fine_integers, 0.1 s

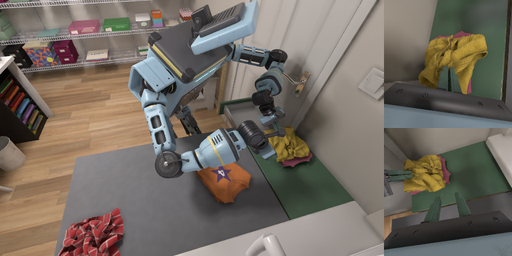R 591 -85 929, 42 51 -75, 78 -63 1, 34. L 569 110 877, 66 5 -75, -54 -67 -51, 3. Base. Camera 604 -647 1553, -43 53 -73, 78 63 0
59095,-8533,92924,-24232,-11567,-9253,3442,56884,11028,87705,-24470,10657,-8921,310,0,0,0

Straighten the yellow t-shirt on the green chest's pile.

59093,-8525,92934,-24231,-11566,-9257,3442,57201,11101,88612,-24600,10675,-8870,0,0,-5,0
